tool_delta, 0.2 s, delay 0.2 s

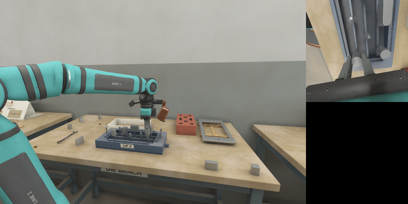R -32 305 722, 0 100 0, 12 0 99, 25. Camera 408, 0 21 98, 100 1 0

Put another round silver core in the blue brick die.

R500500507499500417475
